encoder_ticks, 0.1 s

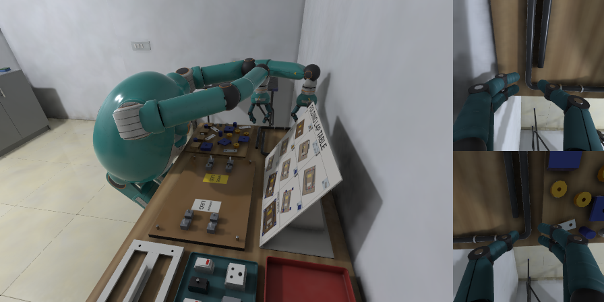R joints 131 1 -74 49 95 -93 -104, 467 222 67, 0 0 -100, -100 -1 0, 30, tips 0 -24 146, 12 23 147, -12 23 147. L joints 120 50 -82 51 -81 91 -152, 677 222 66, -1 0 -100, -100 -1 1, 29, tips 0 24 145, 12 -23 146, -12 -23 147. Torso joints 350. Base. Camera 529 -813 563, -19 81 -55, 98 20 -4
3538,2057,1208,2601,3125,995,860,30,0,-24,146,12,23,147,-12,23,147,3413,2612,1119,2623,1123,3089,315,29,0,24,145,12,-23,146,-12,-23,147,350,0,0,2048

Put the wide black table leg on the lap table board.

3501,2067,1194,2637,3103,1018,870,31,0,-25,145,12,23,146,-12,24,147,3383,2609,1116,2635,1115,3057,322,30,0,24,145,12,-23,146,-12,-23,147,350,0,0,2048
